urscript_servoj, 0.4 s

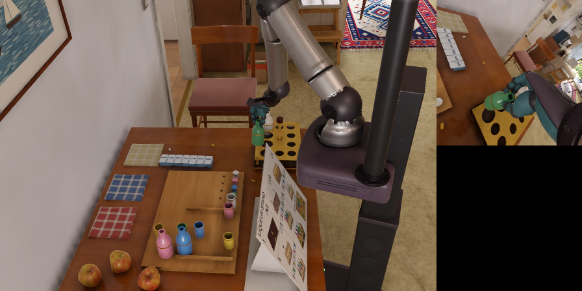R joints 25 48 -17 123 -17 -28 25, 399 -268 194, 0 0 -100, 76 -65 0, 15, tips 15 33 124, 24 63 125, 6 62 125, -10 42 56, -22 42 51. Torso joints 836. Base. Camera -72 1106 1200, 34 -72 -61, -92 -38 -7
servoj([0.4372, 0.8302, -0.2926, 2.1508, -0.2905, -0.4856, 0.4435])
rq_move(216)
set_thumb([0.015, 0.033, 0.124])
set_index([0.024, 0.063, 0.125])
set_middle([0.006, 0.062, 0.125])
set_ring([-0.010, 0.042, 0.056])
set_little([-0.022, 0.042, 0.051])
set_torso([0.836])
set_base([0.000, 0.000, 0.0000])

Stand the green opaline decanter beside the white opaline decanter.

servoj([0.7713, 0.9246, -0.1590, 1.8846, -0.6335, -0.3771, 0.5182])
rq_move(255)
set_thumb([0.016, 0.049, 0.118])
set_index([0.022, 0.054, 0.122])
set_middle([0.006, 0.054, 0.122])
set_ring([-0.010, 0.041, 0.057])
set_little([-0.021, 0.041, 0.052])
set_base([0.000, 0.000, 0.0001])
